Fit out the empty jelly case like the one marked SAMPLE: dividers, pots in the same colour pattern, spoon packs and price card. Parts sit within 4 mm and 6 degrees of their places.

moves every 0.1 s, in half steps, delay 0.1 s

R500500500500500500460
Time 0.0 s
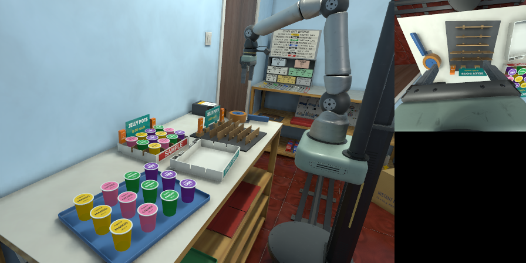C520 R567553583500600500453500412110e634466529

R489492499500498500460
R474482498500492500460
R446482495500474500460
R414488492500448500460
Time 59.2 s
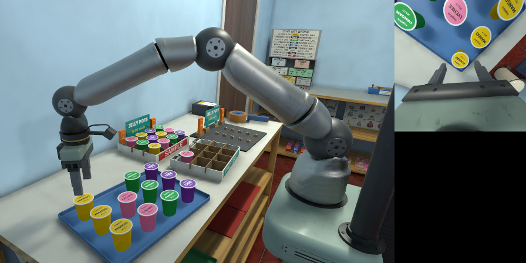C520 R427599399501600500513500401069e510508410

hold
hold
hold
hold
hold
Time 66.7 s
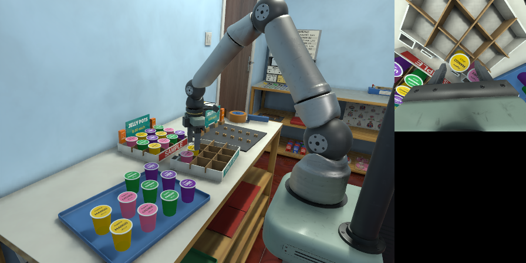C520 R500602490500600500536500407069e553481448

R433462425500514500500
R422478412500516500500
R422490408500516500500
R418498406500516500500
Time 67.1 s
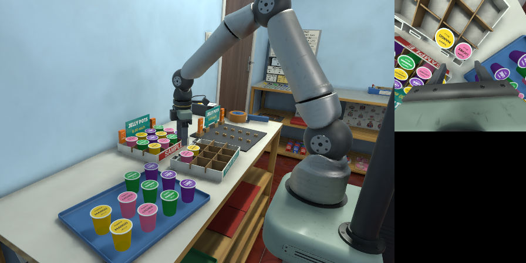C520 R485594473500600500526500403069e547480439

R419504408500516500500
R428510417500514500500
R438516429499510502500
R460524455499506502500
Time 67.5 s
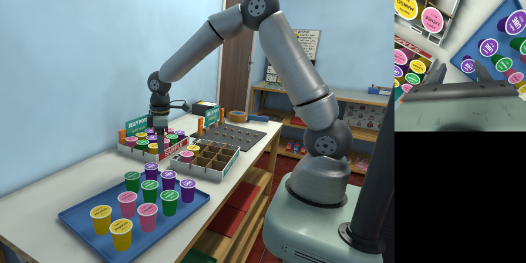C520 R469596454500600500515500401069e538484432

R483530480
R496520495
hold
hold
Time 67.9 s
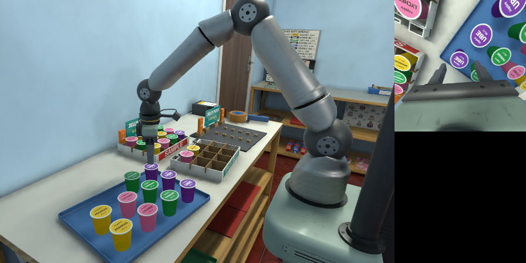C520 R465600449500600500513500401069e534486432

hold
R501514503
R500528504
R500536504
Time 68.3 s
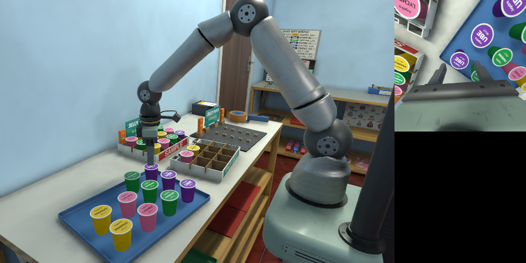C520 R465603450500600500513500401069e533487433

R499538502
R500534500
R501524498
R501512498
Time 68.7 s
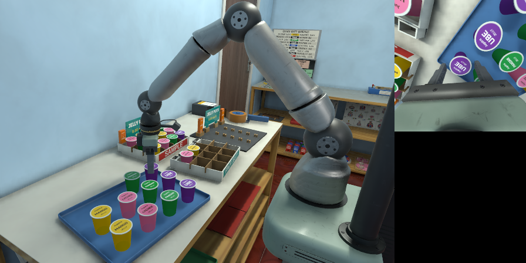C520 R465610450500600500513500401069e530490434

hold
hold
hold
R500500500500500500471
hold
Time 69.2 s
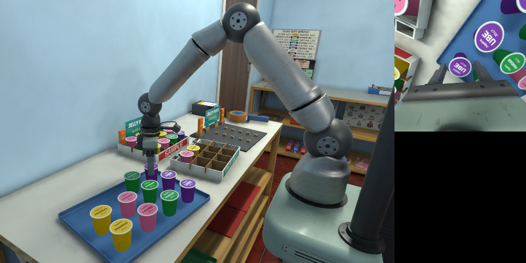C520 R465611450500600500513500401053e530490434

hold
hold
R500490500
R500472500
R502450505
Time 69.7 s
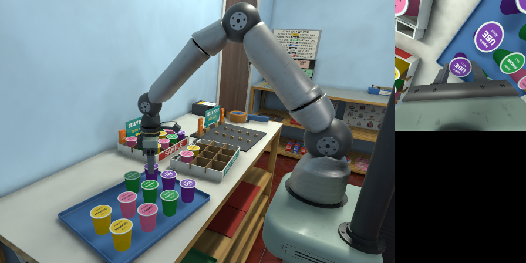C520 R465609450500600500513500401053e531489434

R508430511
R523420530498496499500
R546422560498490499500
R562440584500486500500
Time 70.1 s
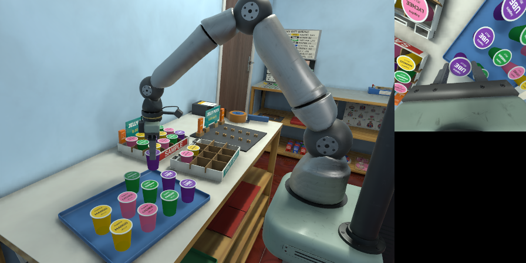C520 R468594455500600500516500401053e541482434

R575464595501486498500
R577484599501488498500
R577494603500488500500
R579498604500486500500
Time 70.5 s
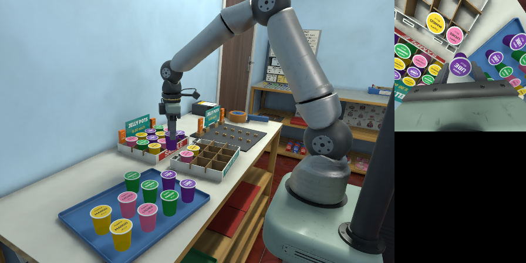C520 R485587476500600500525500403053e552478440

R579502604500486500500
R575506598500488500500
R570512591501490498500
R554520569501494498500
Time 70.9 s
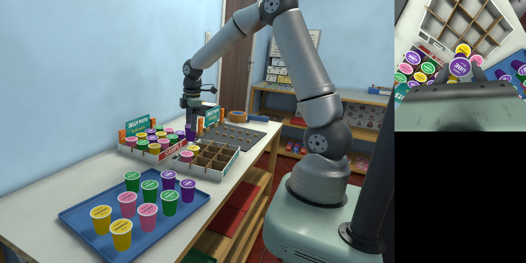C520 R502588498500600499535499406053e558480449

R530530538
R511526514502500501500
R503512504
hold
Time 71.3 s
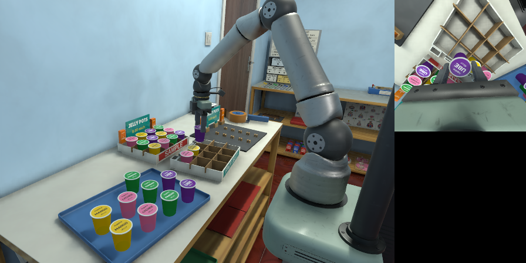C520 R507593506500600500537500407053e558481453

hold
R498500499
hold
hold
R498500499
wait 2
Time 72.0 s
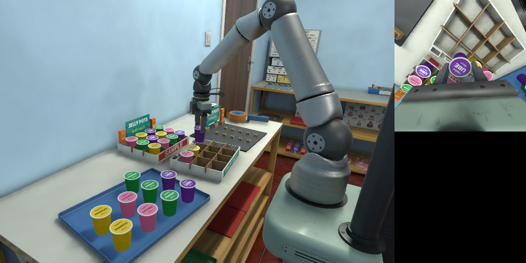C520 R507593506500600500537500407053e558481453

hold
R500514500
R501532498
R502550501
R502556501
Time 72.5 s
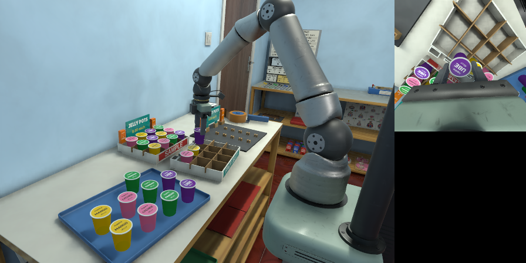C520 R507598506500600500537500407053e556484455

R500550500
R498540499
R500530500
R502520501
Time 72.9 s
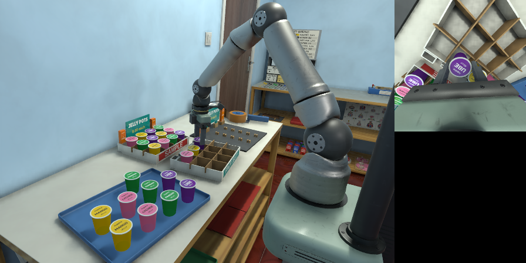C520 R507608506500600500537500407053e553488459

R500510500
R500502500
hold
hold
R500502500500498500516
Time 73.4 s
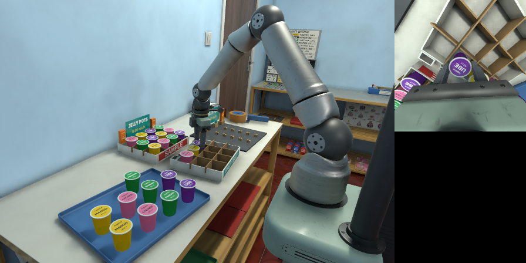C520 R507610506500600500537500407053e553488460

hold
hold
hold
R500490500
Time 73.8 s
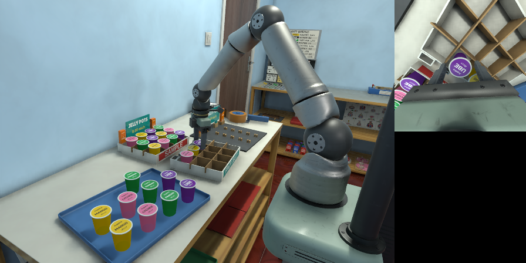C520 R507611506500600500537500407069e553488460

R500476500
R496460495
R489446486500502500500
R473444466500504500500
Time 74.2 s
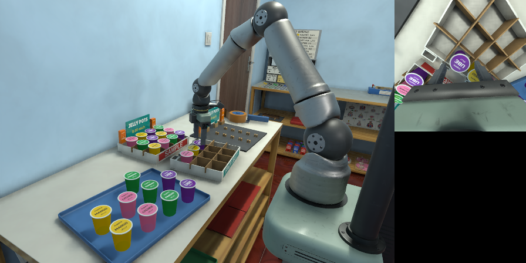C520 R506602504500600500537500407069e555485456

R454452438498506499500
R437468418498508499500
R430480409500510500500
R427492406500510500500
